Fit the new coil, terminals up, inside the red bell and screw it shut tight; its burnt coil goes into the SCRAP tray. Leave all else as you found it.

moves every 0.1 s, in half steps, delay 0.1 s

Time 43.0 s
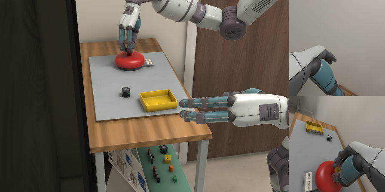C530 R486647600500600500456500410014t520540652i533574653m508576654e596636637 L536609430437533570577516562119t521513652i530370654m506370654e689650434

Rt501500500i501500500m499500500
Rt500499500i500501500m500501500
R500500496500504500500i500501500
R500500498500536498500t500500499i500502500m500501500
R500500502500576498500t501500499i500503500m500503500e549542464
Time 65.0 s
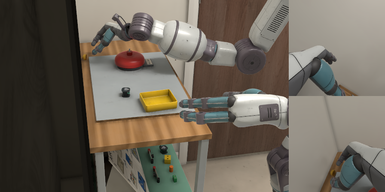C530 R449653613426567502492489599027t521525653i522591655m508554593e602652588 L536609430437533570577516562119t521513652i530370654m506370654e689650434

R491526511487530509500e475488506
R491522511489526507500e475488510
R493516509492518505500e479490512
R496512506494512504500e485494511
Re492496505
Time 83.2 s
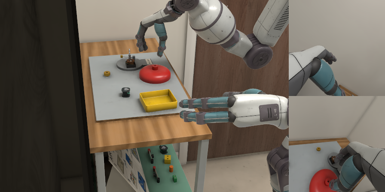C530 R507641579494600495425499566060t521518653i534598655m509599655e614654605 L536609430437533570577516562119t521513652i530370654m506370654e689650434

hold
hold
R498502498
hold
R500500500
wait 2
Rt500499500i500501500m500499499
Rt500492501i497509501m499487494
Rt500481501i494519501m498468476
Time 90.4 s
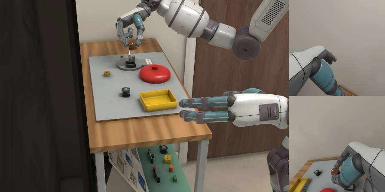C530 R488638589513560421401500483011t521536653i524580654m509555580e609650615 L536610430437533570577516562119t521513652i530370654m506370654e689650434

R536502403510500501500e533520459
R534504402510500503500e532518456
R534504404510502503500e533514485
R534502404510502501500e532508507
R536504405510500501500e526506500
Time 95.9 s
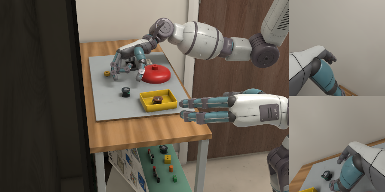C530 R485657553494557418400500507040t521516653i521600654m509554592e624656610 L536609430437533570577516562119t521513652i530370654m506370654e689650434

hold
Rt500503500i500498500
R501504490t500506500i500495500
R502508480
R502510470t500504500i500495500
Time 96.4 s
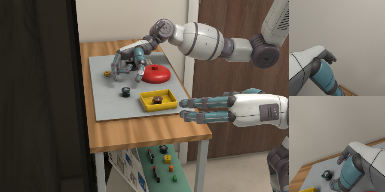C530 R485658551494557418400500508034t521521653i521596654m509554592e624656608 L536609430437533570577516562119t521513652i530370654m506370654e689650434

R501512468500502500500t500503500i500495500
R499514468t500503500i500495500e500500496
R499512468t500503500i500495500e497496518
R498510474t500504500i500496500e497496512
R500512478t500504500i500496500e500502494
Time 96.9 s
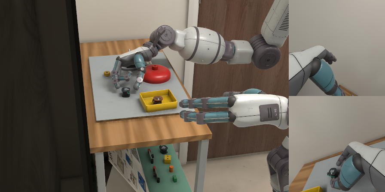C530 R485661543493558419400500509027t521525653i522590655m509554592e624656608 L536610430437533570577516562119t521513652i530370654m506370654e689650434

R499506482t500504500i500496500e501502488
R501506488t500504500i500495500e501502492
R498498494t500504500i500495500e500500498
Rt500504500i500495500
Rt500504500i500495500
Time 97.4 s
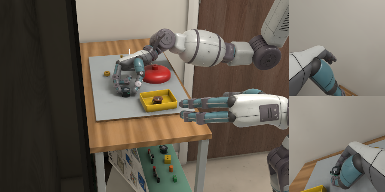C530 R484662540493557418400500509018t521531653i523583655m509554592e624656606 L536610430437533570577516562119t521513652i530370654m506370654e689650434

Rt500504500i500495500
Rt500504500i501495500
Rt500501500i500499500
Rt501504499i501496499m500500499
R500498500t501508498i501492498m500500496
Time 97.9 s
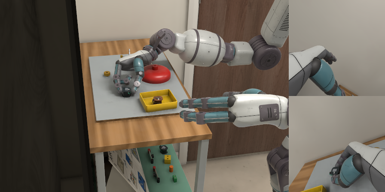C530 R484662540493557418400500509013t521534653i523579655m509554592e624656606 L536610430437533570577516562119t521513652i530370654m506370654e689650434

R500486500t501510497i501490497
R500470500i501491497m500500496
R500450502t501510498i502490497m500500496
R500436504500498500500t501506499i501495499m500500496
R501424518500496500500t500504500i500497500m500500496
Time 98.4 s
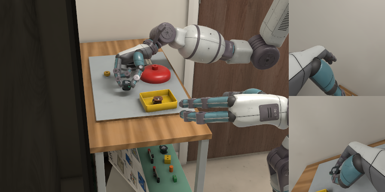C530 R484654540493557418400500509009t521536653i524576654m509554586e623656607 L536609430437533570577516562119t521513652i530370654m506370654e689650434

R501424536500494500500t500505499i500495499m500500496
R501444564500492500500t501506499i501493498m500500496
R501468590500490500500t501508498i501492498m500500497e489478567
R502484602498488500500t501509498i501491498m500501497e494478570
R502486604498488500500t502510497e497476568
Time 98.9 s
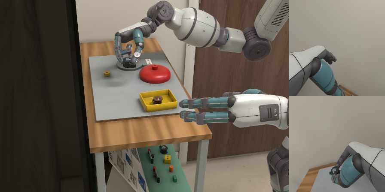C530 R485640556498558418400500502009t521536653i524576655m509555581e617652619 L536610430437533570577516562119t521513652i530370654m506370654e689650434

R500488604500490500500i502490497
R500486602500490500500t502510498
R502488602500490500500t501508498i501492497
R502492600500490500500t501505499i500496498
R501516582500492500500t501506499i500495499
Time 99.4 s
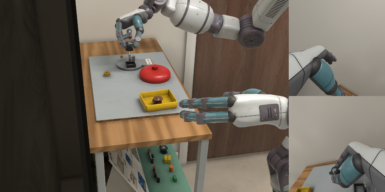C530 R486636584506557418400500493009t521536653i524576654m509556579e617644636 L536610430437533570577516562119t521513652i530370654m506370654e689650434

R501544560500494500500t501505499i501495499
R502566530t501506499i501494499
R499572508t501507499i501492498
R500562498t501508498i501491497e508514479
R500540498t501510498i501490497
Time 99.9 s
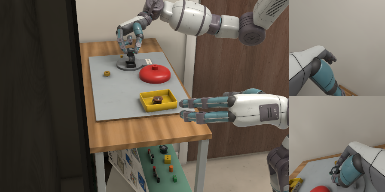C530 R486651595509557418401500489009t521537653i524576655m509555579e619644639 L536610430437533570577516562119t521513652i530370654m506370654e689650434

R500520500t502510497
Rt501507498i501494498
Rt501503499i500497499
Rm500500501
Rm500500502
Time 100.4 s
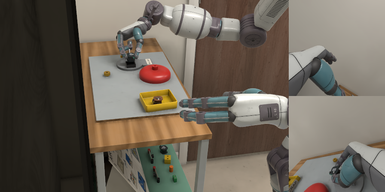C530 R486654595509557419401500489009t522536653i524577654m509555579e619644638 L536609430437533570577516562119t521513652i530370654m506370654e689650434

R500502500494500498500
R498506502486498497500
R498512504478498496500
R498514504472498496500
R500514502472498496500
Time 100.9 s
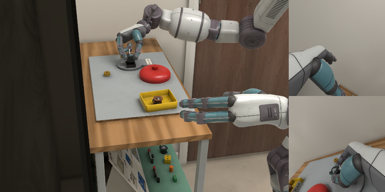C530 R486655595511544411401501488010t522536653i524577654m509555581e618646634 L536610430437533570577516562119t521513652i530370654m506370654e689650434

R498512502478498496500t501505499i501495499m500500501
R498510502486498497500t501506499i501494499m500499500
R500508500t501504499i501496499
R502508502i500496499
R500506504m500500501
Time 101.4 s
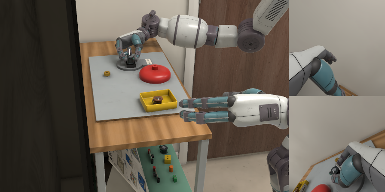C530 R486657595513534407401501486009t522536653i524577655m509555581e616647630 L536609430437533570577516562119t521513652i530370654m506370654e689650434

R500504504
R500502502504500500500
R500500500510500501500
R500498496516500503500t501505499i501495499m500501500
R500498496516500503500t501504499i501496499m500501499
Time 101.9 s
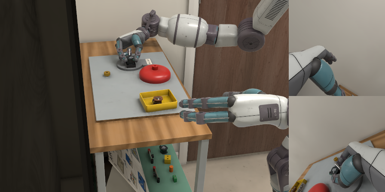C530 R486658596513540409401501486009t522536653i524577655m509555582e616646632 L536609430437533570577516562119t521513652i530370654m506370654e689650434

R500500496512500503500
R500504496508500501500i500496499
R500506498504500500500m500500501
R500504500
hold
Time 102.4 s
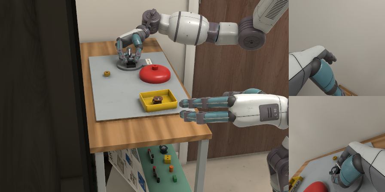C530 R486659595513546412401501486010t523536653i524577655m509556581e617646634 L536609430437533570577516562119t521513652i530370654m506370654e689650434

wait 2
Rt500501500i500499500
Rt500499500i500501500
R500500498500498500500
Rt500499500i500501500
R498498500t500499500i500501500
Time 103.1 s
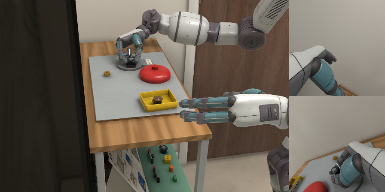C530 R486659595513546412401501486011t523535653i524578655m509556582e617646634 L536610430437533570577516562119t521513652i530370654m506370654e689650434

R500484500t500497500i500503500
R500468504t499492500i498510500m500500502
R496454520t499489500i498514499m500499506
R493446538t499488500i498514499m500500505
R490448551t499488500i499511500m500500507
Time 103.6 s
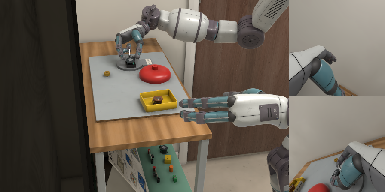C530 R486652598513546412401501485026t522526653i522590654m509555586e615643638 L536609430437533570577516562119t521513652i530370654m506370654e689650434

R490454553t500491500i500508500m500499506
R493466542t500495500
R496478528t500499500i500502500
R499490512
R500496504
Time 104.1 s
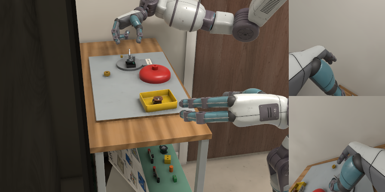C530 R484642608513546412401501486041t522515653i522600654m509554592e612639643 L536609430437533570577516562119t521513652i530370654m506370654e689650434

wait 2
Rt500499501i500502501m499500502
Rt500493502i502509502m499502514
Rt500483501i506515501m498512538
Rt500476499i508520500m499547555
Rt500478497i508517498m501571544
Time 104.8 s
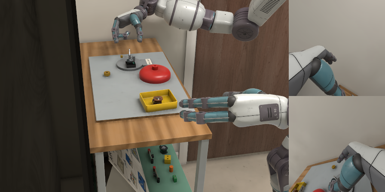C530 R484642609513546412401501486061t521504655i525612656m507559621e612639643 L536609430437533570577516562119t521513652i530370654m506370654e689650434

Ri507512498m502553521
Ri504507498m502530502
Rm501513500
hold
hold
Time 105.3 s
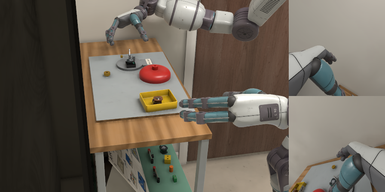C530 R484642609513546412401501485119t521486652i533629654m509626654e612639643 L536609430437533570577516562119t521513652i530370654m506370654e689650434

hold
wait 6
R504498494506504498500t500509502i500493501m500497500
R511496487512508497500t500513502i500489501m500493500
R520492480518514495500t500514501i500488501m500490500
R524490472525518494500t500512500i500490500m500489500
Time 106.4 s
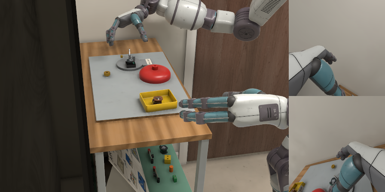C530 R485642607511550414401503488111t521494653i533622655m509627655e615639644 L535610430437533570577516562119t521513652i530370654m506370654e689650434

R529486468529520494500t500510500i500490500m500489500
R529486466531522494500t500510500i501489500m500490500e537498517
R529488464531522492500t500511500i501489500m500490500e527498510
R529490462531522492500t500511500i500489500m500489500
R527488462531522492500t500510500i500495500m500489500
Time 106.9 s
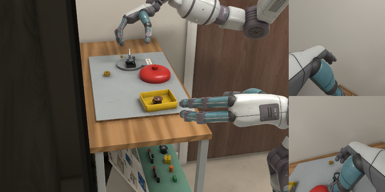C530 R492640599500570429401509509076t522511653i534605655m509610655e625639649 L536609430437533570577516562119t521513652i530370654m506370654e689650434

R527490462531520492500t500502500i500495500m500489500
R527488462531520492500t500501500i500496500m500495500
R527490462531522492500t500498500i500499500m500499500
R527494460531522490500t500504500i500498500m500499500
R525496460531520490500t500500499m500498500
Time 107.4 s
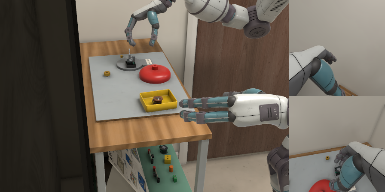C530 R499638590492588453406509533058t522518653i534597655m509597655e624639649 L536609430437533570577516562119t521513652i530370654m506370654e689650434

R525502460531520490500i500499500m500499500
R525510460531522490500t500504500i500497500m500496499
R525518460533522491500t500502501i500499500m500499500
R525524460533520491500
R523526462529518490500t500499500i500501500
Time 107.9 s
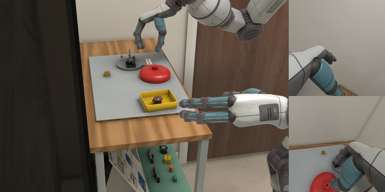C530 R506639581491598481416503554052t522522653i534594655m509594654e612640642 L536609430437533570577516562119t521513652i530370654m506370654e689650434

R519524467527518492500
R514518475521514494500e474514452
R509514483514508495500e490520451
R505508490e499514468
R502504496502500496500
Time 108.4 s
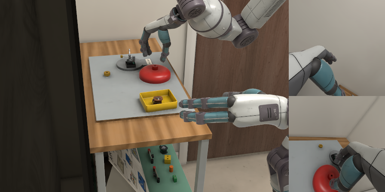C530 R511645575495600504425494566054t522521653i534595655m509595655e605644629 L536610430437533570577516562119t521513652i530370654m506370654e689650434

R500500500500500498500
hold
R500502500t500502500i500498500m500498500
R500510502t500506500i500494500m500494500
R500522502t500509500i500491500m500491500
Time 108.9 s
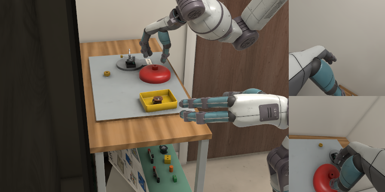C530 R511645575496600504425494566053t522521653i534595655m509595655e604644628 L536610430437533570577516562119t521513652i530370654m506370654e689650434

R500530504t500511500i500490500m500489500
R500532502t500511500i500489500m500489500
R500530502t500510500i500489500m500489500
R500524500t500509500i500494500m500494500
R500518500t500503500i500495500m500496500
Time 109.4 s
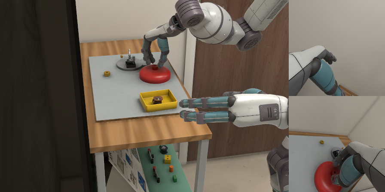C530 R511652575496600504425494566023t522536653i534579655m509579655e608645629 L536609430437533570577516562119t521513652i530370654m506370654e689650434

R500512500t500499500i500499500
Rt500504498i499497499m500497498
Rt501509497i499495498m500495497
Rt501512496i499494498m500494497
Rt501516495i499493497m500493497
Rt501518494i499491497m499492497
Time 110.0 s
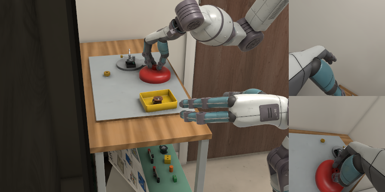C530 R511655575496600504425495566013t522541652i534574654m509574653e610645629 L536610430437533570577516562119t521513652i530370654m506370654e689650434

Rt501518494
Rt501519494m499492497
R498500500
R498488502t501517495
R498472502500498500500
R500450500500492500500t501515496i498492498m500493498e477486512
R500434500500486500500t501513496i498493498m500494498e470480520
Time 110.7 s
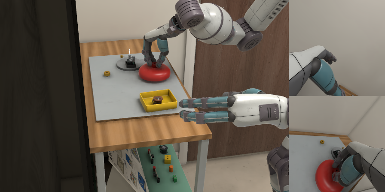C530 R511651575496600503424495565012t522541652i534574654m508573654e609645629 L535609430437533570577516562119t521513652i530370654m506370654e689650434

R493420507500482500500t501512497m500495498e466476523
R485418517500478500500t501509497i499495498m500496498e464470529
R465438537500474500500t500507498i499496498
R445466556500474500500t500506499i499496499m500497499
R434490567500474500500t500507498
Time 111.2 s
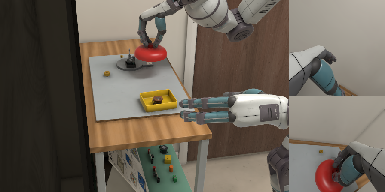C530 R505633580495600503413494549013t522541653i534574654m508573654e600638637 L536610430437533570577516562119t521513652i530370654m506370654e689650434

R430502571500476502500t500509498
R434504567498478502500t500508498
R443502558498482502500t500506498
R458502543500486502500t500505499i499497499m500498499e503478534
R474504528500492502500t500504499e502484524
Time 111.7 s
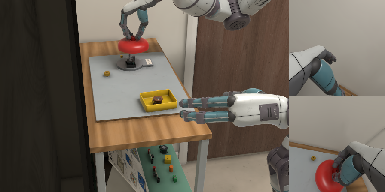C530 R488633598495600502404495529013t521540653i534574655m508574655e600628651 L536609430437533570577516562119t521513652i530370654m506370654e689650434

R487502515500496502500t500504499
Ri500498499
Rt501504499m501499499
hold
R500502500t501505499i499497499m500498499
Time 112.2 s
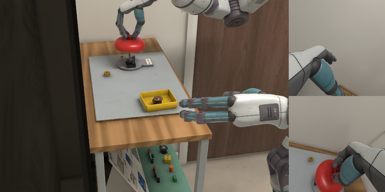C530 R486633600495600502404494527014t521540653i534574654m509574654e600627653 L536609430437533570577516562119t521513652i530370654m506370654e689650434

R498516500t500507498i499496499m500497499
R498532500m500496499
R500540500
R500538500
R500530500m500497498
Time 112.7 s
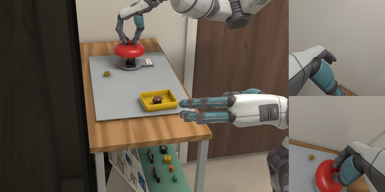C530 R486641600495600502404494527013t521540653i534574654m509574655e604630652 L536609430437533570577516562119t521513652i530370654m506370654e689650434

R500520500
R500512502t501505499
R500510500t501506498
R500504500t501507498
hold
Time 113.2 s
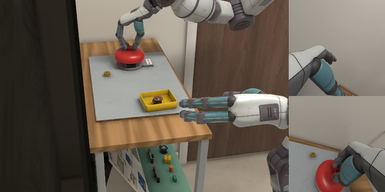C530 R486645600495600502404494527014t522540653i534574654m509574654e605631652 L536609430437533570577516562119t521513652i530370654m506370654e689650434

Rt501509498i499495499m500496499
Ri499495498
R500500500
R500512500
R500526500t500507498i499496499m499497499
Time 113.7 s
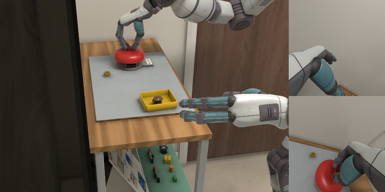C530 R486645600494600502404494527013t522540653i534574654m509574654e605631652 L536609430437533570577516562119t521513652i530370654m506370654e689650434

R502528500
R500518500t500506498
R500508498i499496499
hold
hold
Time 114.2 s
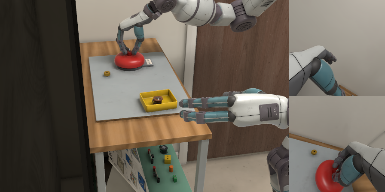C530 R486650600494600502404494527013t521540652i533574654m508574654e607632651 L536609430437533570577516562119t521513652i530370654m506370654e689650434

Rt501508498i499495498
Rt501506499i500496499
Rt500502500i500499500m500499500
Rt500499500i500501500m500501500
hold
R500498500500498500500t500499500i500501500m500501500
R500482500t500498500i500501500m500501500
R496464498t500496500i500503500m500503500
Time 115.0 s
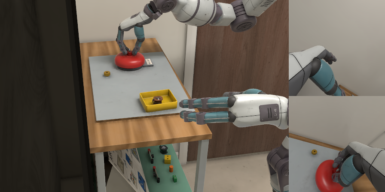C530 R486650600495600502404494527016t521539653i534576655m508575654e607632651 L536610430437533570577516562119t521513652i530370654m506370654e689650434

R487450487t500493500i499508500m500509500
R474452472498500498500t500490500i500511500m500512500
R450470448498500496500t500488500i500512500m501512500
R432496428498500494500t500488500i500511500m501511500
R426512420500500494500t500493500
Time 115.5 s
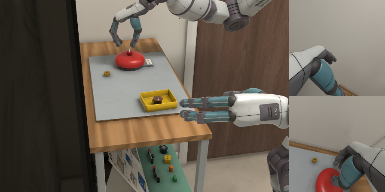C530 R480640594496600501404496526038t521528653i534587655m508587654e597630646 L536609430437533570577516562119t521513652i530370654m506370654e689650434

R430518422498500496500e430496428
R448532444498502498500
R469546465
R485548483
R494538496
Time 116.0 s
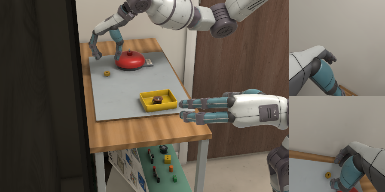C530 R465647577501600500404501528052t521521653i533594655m509594655e581631629 L535610430437533570577516562119t521513652i530370654m506370654e689650434

R500522500
hold
hold
hold
R502508500t500502501i500498500m500498500
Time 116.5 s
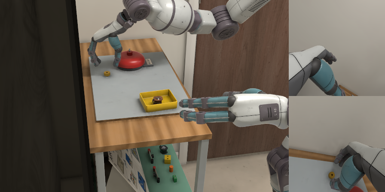C530 R464652577500600500404500528052t521521653i533594655m509594655e583632628 L536609430437533570577516562119t521513652i530370654m506370654e689650434

R500516502t500506501i500495500m500495500
R500524502t500509500i500492500m500491500
R502526502t500511500i500490500m500490500
R502526500t500511500i500489500m500489500
R500524500t500510500i500489500m500489500
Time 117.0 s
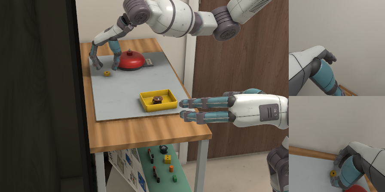C530 R464658577500600500404500528032t521532653i533584655m509584655e585634628 L536610430437533570577516562119t521513652i530370654m506370654e689650434

R500520500t500505500i500495500m500495500
R500518500t500504500i500495500m500495500
R500512500t500502499i500498499m500498499
R500508500t501506498i500497499m500497499
R500506500t501509498i500496499m500496499
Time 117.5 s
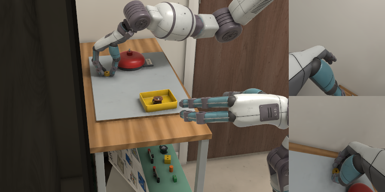C530 R464662577500600500404500527017t521538653i534576654m509576654e586635627 L536609430437533570577516562119t521513652i530370654m506370654e689650434

R500506500500498498500t501509498m500496499
Rt501510498i499495499m499495499
R500504500500500500500m499495498
Rt501511497i499495499m499494498
R500502500t501512497
